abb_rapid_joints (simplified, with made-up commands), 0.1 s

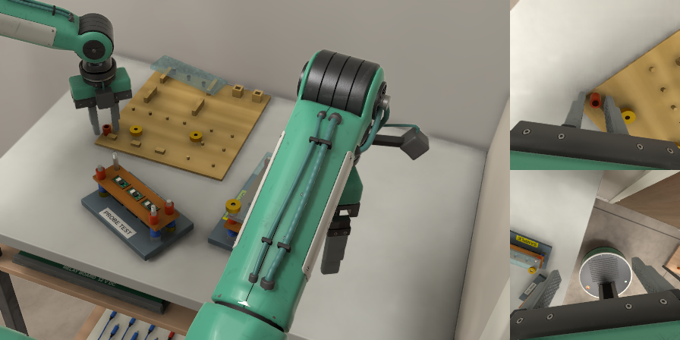R joints 49 5 -50 89 43 -115 58, 578 11 301, 0 0 -100, 0 -100 0, 110. L joints -32 48 9 97 49 -69 103, 289 572 27, 0 0 -100, 97 23 0, 29. Torso joints 856. Base. Camera 384 -531 917, 14 72 -68, 99 -15 5
T_ROB_R: MoveAbsJ [49.3,5.3,-50.2,89.1,43.4,-115.4,57.7], v10, fine, tool0;
T_ROB_R: g_MoveTo 110.0;
T_ROB_L: MoveAbsJ [-32.3,48.2,9.0,96.9,49.1,-68.8,102.6], v10, fine, tool0;
T_ROB_L: g_MoveTo 28.9;
Set_torso [855.6];
Set_base [0.0,0.0,0.0];

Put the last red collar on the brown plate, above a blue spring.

T_ROB_L: MoveAbsJ [-32.2,48.1,9.1,96.8,49.1,-68.9,103.0], v20, fine, tool0;
T_ROB_L: g_MoveTo 23.9;
